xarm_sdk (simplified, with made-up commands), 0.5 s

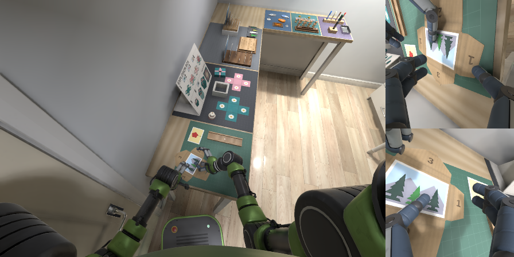R 478 -69 41, 66 57 -50, 73 -32 60, 68, tips 0 -41 145, 12 44 147, -12 44 147. L 395 24 45, 56 -39 -73, -60 42 -68, 72, tips 0 45 145, 12 -44 147, -12 -44 147. Base. Camera 98 -6 956, 53 -4 -85, -8 -100 0
right.set_servo_cartesian([477.5, -68.6, 41.1, 129.7, -38.5, 103.5])
right.set_gripper_position(461)
right.move_thumb(0.0, -41.2, 145.5)
right.move_index(11.5, 44.2, 146.7)
right.move_middle(-11.5, 44.2, 146.6)
left.set_servo_cartesian([395.3, 23.5, 45.3, -136.9, 0.1, -125.0])
left.set_gripper_position(488)
left.move_thumb(0.0, 45.3, 145.1)
left.move_index(11.5, -44.3, 146.6)
left.move_middle(-11.5, -44.3, 146.6)
base.move(0.0, 0.0, 0.0)

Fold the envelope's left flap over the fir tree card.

right.set_servo_cartesian([477.6, -68.7, 36.2, 129.2, -37.8, 103.8])
right.set_gripper_position(563)
right.move_thumb(0.0, -56.5, 144.5)
right.move_index(11.5, 44.8, 146.7)
right.move_middle(-11.5, 44.8, 146.6)
left.set_servo_cartesian([403.7, 19.0, 62.0, -136.8, 0.0, -125.0])
left.set_gripper_position(500)
left.move_thumb(0.0, 46.2, 145.4)
left.move_index(11.5, -43.9, 146.8)
left.move_middle(-11.5, -43.9, 146.8)
base.move(0.1, 0.0, 0.0)
